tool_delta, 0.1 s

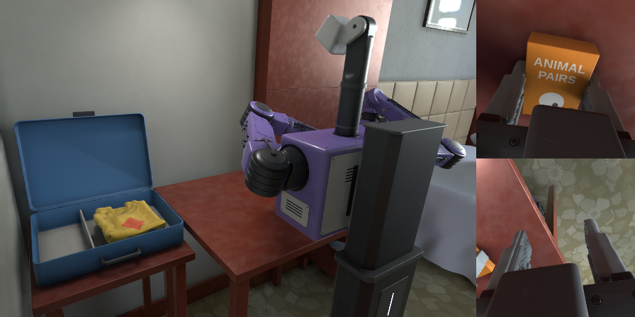R 560 356 1266, 0 100 0, 93 0 37, 60. L 384 510 1058, 5 100 -6, 78 0 63, 60. Base. Camera 587, 1 32 95, 100 -4 0

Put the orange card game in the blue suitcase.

R500500500 L500500500500500500497 B500500500
